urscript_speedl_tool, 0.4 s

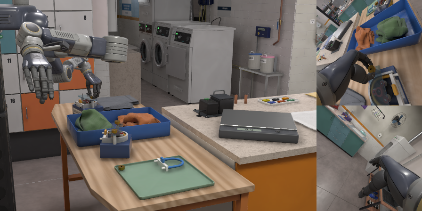R -317 274 1110, 11 94 -32, 41 -34 -84, 96, tips 15 -12 123, 21 106 124, 4 106 125, -13 107 122, -28 104 102. L -380 561 2314, 1 100 1, -76 0 65, 19, tips 16 -29 124, 24 -64 126, 7 -62 125, -10 -42 56, -22 -42 51. Base. Camera 699, 0 26 97, 100 -1 0

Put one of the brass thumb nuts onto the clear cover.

speedl(in_tool([0.001, -0.001, -0.001, 0.00, 0.00, 0.00]), a=5) # right
rq_move(0) # right
set_thumb([0.000, 0.000, 0.000]) # right
set_index([0.000, 0.000, 0.000]) # right
set_middle([0.000, 0.000, 0.000]) # right
set_ring([0.000, 0.000, 0.000]) # right
set_little([0.000, 0.000, 0.000]) # right
speedl(in_tool([0.002, -0.001, -0.005, -0.01, 0.00, -0.52]), a=5) # left
rq_move(184) # left
set_thumb([0.001, 0.032, 0.004]) # left
set_index([0.002, -0.020, 0.002]) # left
set_middle([-0.003, -0.012, 0.001]) # left
set_ring([0.000, 0.000, 0.000]) # left
set_little([0.000, 0.000, 0.000]) # left
set_base([0.000, 0.000, 0.000])
